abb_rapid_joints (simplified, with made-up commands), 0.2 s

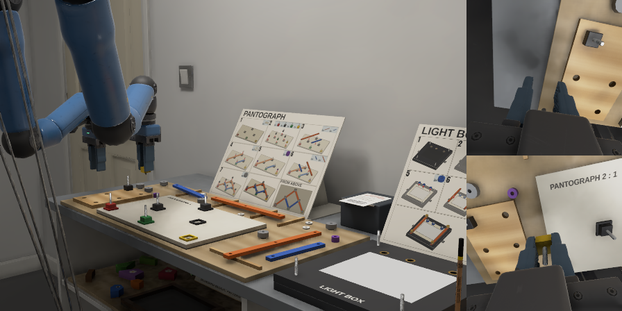R joints -45 27 82 0 -108 46, 440 146 953, 1 1 -100, -1 -100 -1, 21. L joints 25 1 114 0 -114 -25, 397 361 930, 1 1 -100, -1 -100 -1, 32. Torso joints 752. Base. Camera -429 -1256 1248, 64 75 -16, 76 -65 -1
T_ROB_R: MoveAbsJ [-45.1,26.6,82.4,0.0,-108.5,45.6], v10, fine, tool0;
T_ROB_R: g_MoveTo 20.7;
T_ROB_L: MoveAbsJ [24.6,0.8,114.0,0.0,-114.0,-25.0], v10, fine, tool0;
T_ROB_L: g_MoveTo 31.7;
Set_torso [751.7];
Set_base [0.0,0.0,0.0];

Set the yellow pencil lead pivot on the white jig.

T_ROB_R: MoveAbsJ [-42.1,18.7,93.2,-0.1,-111.8,42.6], v300, fine, tool0;
T_ROB_R: g_MoveTo 0.4;
T_ROB_L: MoveAbsJ [18.8,3.6,109.7,-0.1,-113.4,-19.3], v300, fine, tool0;
Set_base [0.1,-0.1,0.0];
